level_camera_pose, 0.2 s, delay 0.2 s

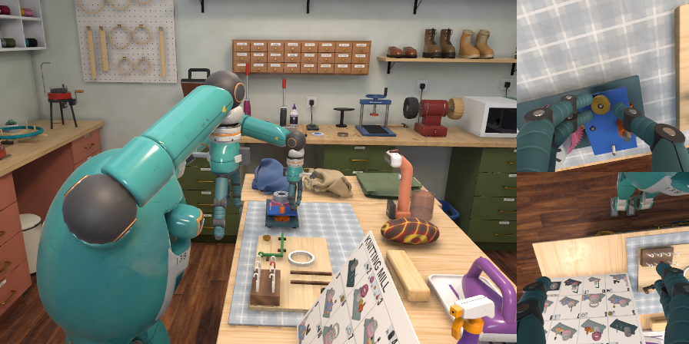R -59 322 741, 0 100 0, 9 0 100, 126, tips 0 -75 146, 12 74 147, -12 74 147. L 135 573 1424, 1 100 0, -32 0 -95, 24, tips 0 21 145, 12 -20 146, -12 -20 146. Base. Camera 1540, 0 30 95, 100 -1 0
R485580435500600500509500600126t500500500i500500500m500500500 L534643606501600500468500405024t500500500i500500500m500500500 B500500500

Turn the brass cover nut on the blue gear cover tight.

R485581435 L534644606500600500553500415026t500501500i500499500m500498500
